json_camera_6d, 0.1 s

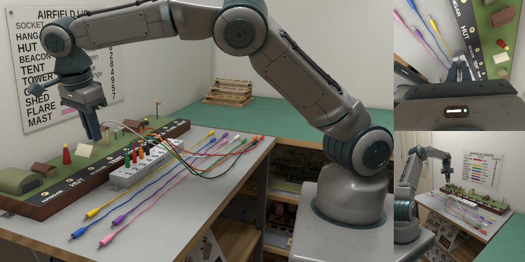R -234 8 854, 15 87 47, -73 -22 65, 10. Base. Camera 426, 0 -95 -31
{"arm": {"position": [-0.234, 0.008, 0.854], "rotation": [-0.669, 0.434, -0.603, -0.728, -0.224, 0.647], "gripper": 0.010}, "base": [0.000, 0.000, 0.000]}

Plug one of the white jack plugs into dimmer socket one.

{"arm": {"position": [-0.235, -0.001, 0.886], "rotation": [-0.659, 0.599, -0.454, -0.686, -0.232, 0.690], "gripper": 0.000}, "base": [0.000, 0.000, 0.000]}
